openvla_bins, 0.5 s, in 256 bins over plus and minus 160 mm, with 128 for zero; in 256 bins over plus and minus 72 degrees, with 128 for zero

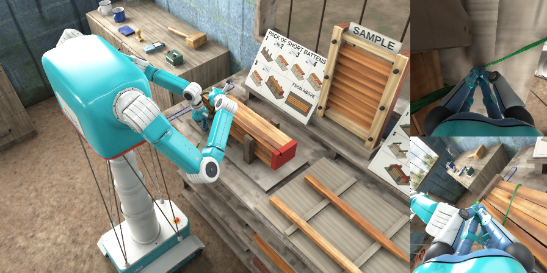R 35 -197 1662, -23 -37 90, 24 87 42, 0, tips 0 -6 126, 5 0 127, 0 6 128, -5 0 127. L 0 -42 1800, 27 74 61, -14 66 -74, 0, tips 0 6 126, 6 0 128, 0 -6 128, -7 0 128. Base. Camera 2093, -6 -70 -71

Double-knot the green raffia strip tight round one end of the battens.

127 117 120 128 128 128 0 128 128 128 128 128 128 128 128 128 128 128 128 114 133 118 125 126 131 0 128 128 128 128 128 128 128 128 128 128 128 128 128 128 128
